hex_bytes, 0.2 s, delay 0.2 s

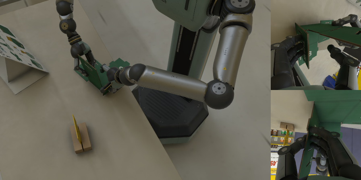R -207 1111 795, 43 60 -68, 77 15 62, 0, tips 0 -25 143, 23 -7 143, 0 -9 142, -23 -11 141. L -123 1088 743, -44 76 48, -53 -65 55, 61, tips 0 39 145, 23 -40 146, 0 -39 147, -23 -39 147. Camera 1198, 0 85 53, 100 0 0

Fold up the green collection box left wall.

7FD82280283B7FD7B9FFF800800800800800800800800800800800800801808806800800800A3A800800800800800800800810802800800800
